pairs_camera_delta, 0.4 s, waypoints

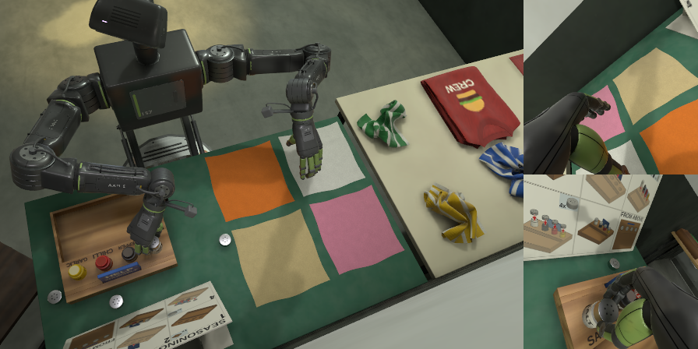R -319 196 1123, -12 44 89, -47 77 -44, 30, tips 15 24 124, 24 70 125, 6 69 125, -10 43 56, -22 42 51. L 106 -46 1168, -11 43 89, -37 -85 37, 96, tips 15 12 123, 21 -106 124, 4 -106 125, -13 -107 122, -28 -104 102. Base. Camera 1216, 11 -44 -89

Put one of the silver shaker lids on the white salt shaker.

R: position x=-1 y=+1 z=+4 grip=-15 thumb thumb_x=+3 thumb_y=+28 thumb_z=-9 index index_x=-2 index_y=-15 index_z=-4 middle middle_x=+0 middle_y=-13 middle_z=-5 ring ring_x=+0 ring_y=+0 ring_z=+0 little little_x=+1 little_y=-1 little_z=+0 | L: position x=+0 y=+0 z=+0 rotation rx=-0.1 ry=+0.0 rz=+0.0 | base forward=+0 left=+0 turn_left=+0.0
